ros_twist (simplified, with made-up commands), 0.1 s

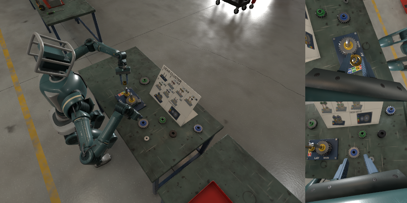R 344 -417 241, 49 9 -87, 19 -98 0, 45. L 430 -78 206, -25 -43 -87, -87 50 0, 32. Base. Camera 69 -986 1213, 34 49 -80, 82 -58 -1

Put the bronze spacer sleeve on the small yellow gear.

right_twist: {linear: {x: 0.000, y: 0.000, z: 0.000}, angular: {x: 0.00, y: 0.00, z: 0.00}}
right_gripper: {position: 0.045}
left_twist: {linear: {x: 0.003, y: -0.003, z: -0.075}, angular: {x: -0.02, y: -0.04, z: 0.00}}
left_gripper: {position: 0.000}
cmd_vel: {linear: {x: 0.000, y: 0.000}, angular: {z: 0.00}}
